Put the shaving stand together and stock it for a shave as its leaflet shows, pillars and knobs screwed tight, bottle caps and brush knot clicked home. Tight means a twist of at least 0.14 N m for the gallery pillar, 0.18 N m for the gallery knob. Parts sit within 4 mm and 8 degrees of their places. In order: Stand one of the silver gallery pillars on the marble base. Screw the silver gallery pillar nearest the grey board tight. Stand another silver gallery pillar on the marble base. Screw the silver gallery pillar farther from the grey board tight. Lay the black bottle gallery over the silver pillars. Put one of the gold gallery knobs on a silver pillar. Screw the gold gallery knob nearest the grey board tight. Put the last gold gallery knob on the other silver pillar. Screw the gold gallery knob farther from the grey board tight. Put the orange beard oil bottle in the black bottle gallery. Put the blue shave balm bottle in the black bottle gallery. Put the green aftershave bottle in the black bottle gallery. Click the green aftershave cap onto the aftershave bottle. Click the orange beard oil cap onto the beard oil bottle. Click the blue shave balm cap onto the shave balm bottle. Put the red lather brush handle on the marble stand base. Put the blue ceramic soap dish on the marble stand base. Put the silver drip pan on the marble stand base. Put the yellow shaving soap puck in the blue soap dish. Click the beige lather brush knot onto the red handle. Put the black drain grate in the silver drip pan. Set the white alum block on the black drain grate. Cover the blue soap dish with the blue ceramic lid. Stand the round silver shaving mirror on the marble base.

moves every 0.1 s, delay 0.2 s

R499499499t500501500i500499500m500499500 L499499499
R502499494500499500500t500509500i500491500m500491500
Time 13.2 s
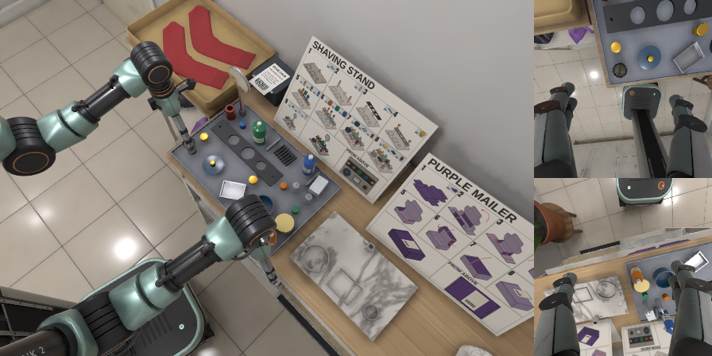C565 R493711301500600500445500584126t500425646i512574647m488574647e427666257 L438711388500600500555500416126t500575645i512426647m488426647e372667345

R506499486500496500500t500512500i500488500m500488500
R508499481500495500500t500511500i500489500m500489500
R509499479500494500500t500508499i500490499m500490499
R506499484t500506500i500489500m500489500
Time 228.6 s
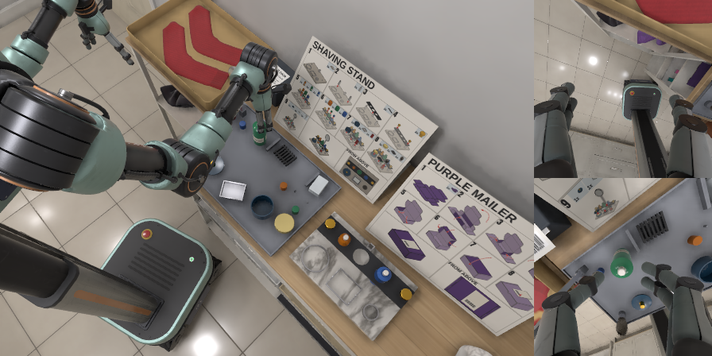C565 R494724401500600500524500403051t500465645i512533647m488533646e455664331 L380711452500600500588500453126t500575645i512426647m488426647e344667383

R499499499
hold
hold
hold
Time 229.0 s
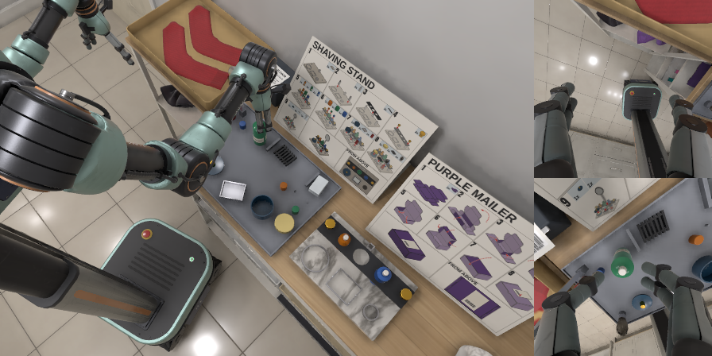C565 R494724401500600500524500403051t500465645i512533647m488533646e455664331 L380711452500600500588500453126t500575645i512426647m488426647e344667383

hold
hold
hold
hold
R500499499
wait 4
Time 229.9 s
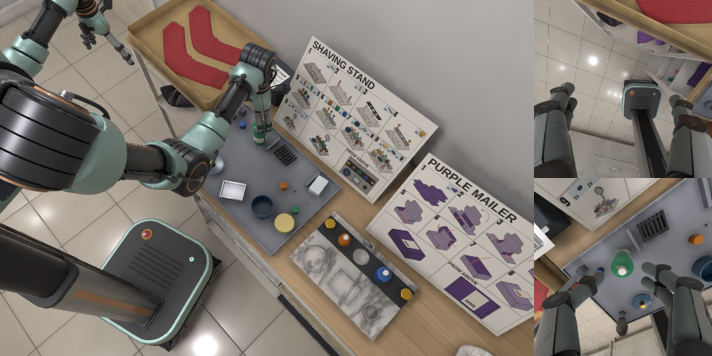C565 R494724401500600500524500403051t500465645i512533647m488533646e455664331 L380711452500600500588500453126t500575645i512426647m488426647e344667383

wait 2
R497506500
R496513501500499501500
R496516500
R498515500
R499516499
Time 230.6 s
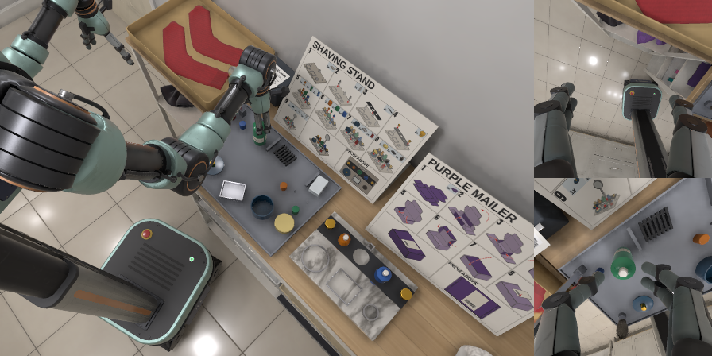C565 R493728402499600500525500403051t500465645i512533647m488533646e455664332 L380711452500600500588500453126t500575645i512426647m488426647e344667383

R500515499
R500510499
R499505499
hold
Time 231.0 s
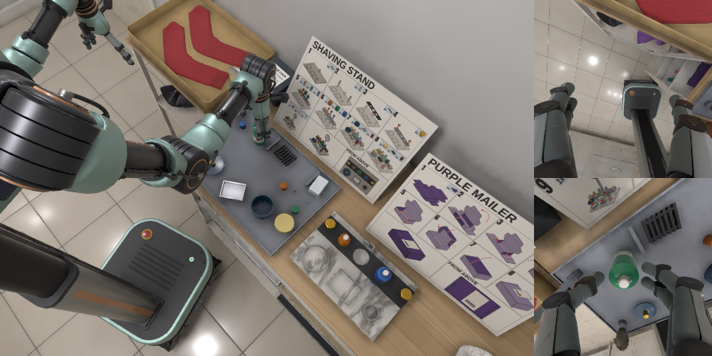C565 R493735402499600500525500403051t500465645i512533647m488533646e455664333 L380711452500600500588500453126t500575645i512426647m488426647e344667383

hold
hold
Rt500505500i500495500m500495500
hold
Rt500505500i500495500
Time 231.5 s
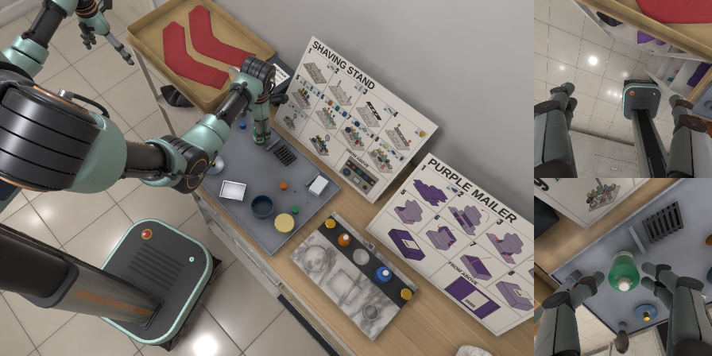C565 R493735402499600500525500403050t500466645i512533647m488533646e455664333 L380711452500600500588500453126t500575645i512426647m488426647e344667383

Rt500505500i500495500m500495500
Rt500505500i500495500m500495500
Rt500505500i500495500m500495500
Rt500501500i500499500m500495500
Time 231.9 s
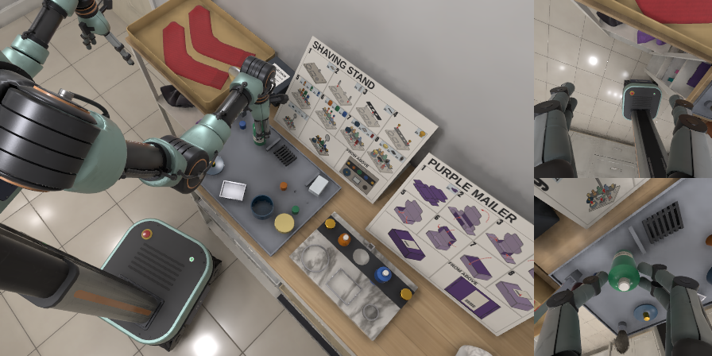C565 R493735402499600500525500403038t500472646i512527647m488527646e455664333 L380711452500600500588500453126t500575645i512426647m488426647e344667383

Rt500510497i500493498m500494498
Rt500520493i500485495m500486496
Rt500524491i500482494m500483494
R502493499t500518494i500486496m500487496
R505483497500501500500t500519494i500484496m500486496
R516475492500502499500
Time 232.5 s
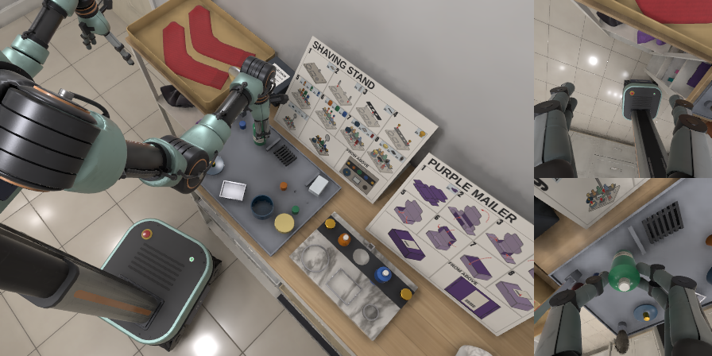C565 R493735402499600500525500403033t500475645i512525646m488525646e455664333 L380711452500600500588500453126t500575645i512426647m488426647e344667383

R532471485500503500500
R546472477500505500500t500521492i500482494m500484495
R552474471500506500500t500524490i500480493m500482494
R554476465500507500500t500526489i500478492m500480493
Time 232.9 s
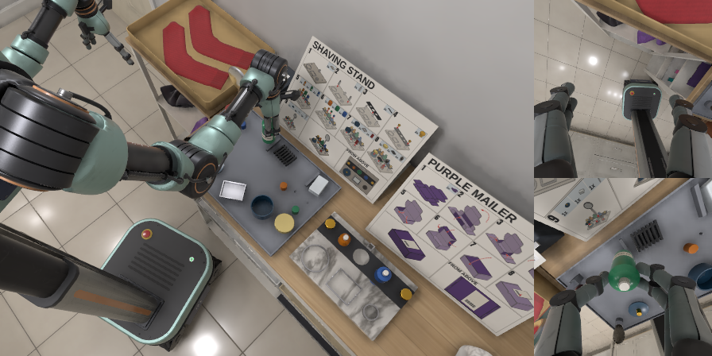C565 R505724396500600500520500402033t500475645i512525647m488525646e464662328 L380711452500600500588500453126t500575645i512426647m488426647e343667383

R553478461500508500500
R549481457499508500500
R545482455499509500500
R541483452500509500500
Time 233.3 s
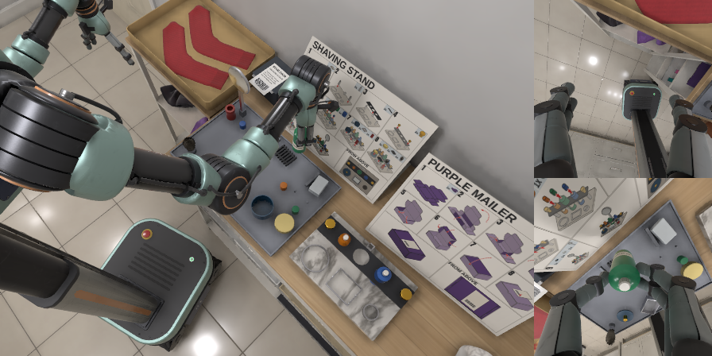C565 R528715380500600500509500400033t500475645i512525646m488525646e480657317 L381711452500600500588500453126t500575645i512426647m488426647e343667383

R540484448500510500500
R537486446500510500500
R533488443499509500500
R529490441499509500500
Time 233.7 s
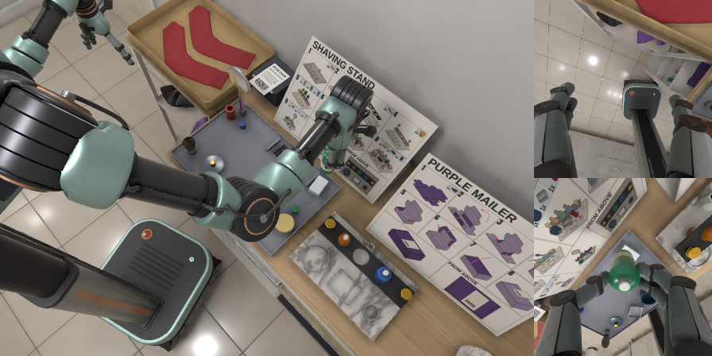C565 R546709359499600500495500400033t500475645i512525646m488525646e492648301 L380711452500600500588500453126t500575645i512426647m488426647e343667383

R525492439500509499500
R521494437500509499500
R516497434499508500500
R512501435499507500500
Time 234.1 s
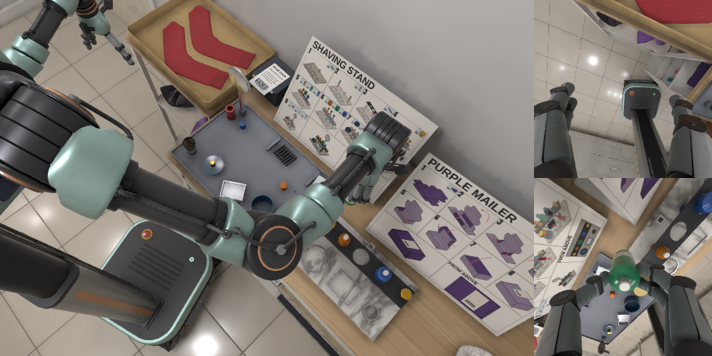C565 R557707334500600499482499402033t500475645i512525646m488525646e499634282 L381711452500600500588500453126t500575645i512426647m488426647e343667383

R507507438500505500500
R503513448500504500500
R500518467500503500500
R498516482
